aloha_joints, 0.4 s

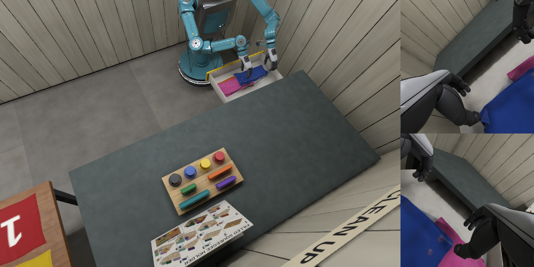R joints 86 16 -68 90 33 -87 63, 651 -44 810, 4 1 -100, 100 0 4, 46, tips 15 16 124, 22 77 125, 4 78 125. L joints 76 27 -53 92 33 -84 48, 669 149 799, 2 -1 -100, -100 0 -2, 51, tips 15 -14 124, 21 -80 125, 4 -80 126. Torso joints 142. Base. Camera 1374 -871 2016, -34 24 -91, 48 88 6
[1.328, 0.471, -0.930, 1.609, 0.573, -1.471, 0.831, 0.53, 0.015, -0.014, 0.124, 0.021, -0.080, 0.125, 0.004, -0.080, 0.126, 1.499, 0.286, -1.189, 1.564, 0.583, -1.515, 1.100, 0.48, 0.015, 0.016, 0.124, 0.022, 0.077, 0.125, 0.004, 0.078, 0.125, 0.142, 0.000, 0.000, 0.000]

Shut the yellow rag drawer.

[1.374, 0.530, -0.878, 1.836, 0.616, -1.655, 0.888, 0.60, 0.016, -0.011, 0.124, 0.021, -0.083, 0.125, 0.004, -0.083, 0.126, 1.543, 0.433, -1.145, 1.850, 0.629, -1.653, 1.155, 0.49, 0.015, 0.016, 0.124, 0.022, 0.077, 0.125, 0.004, 0.078, 0.125, 0.142, 0.000, 0.000, 0.000]
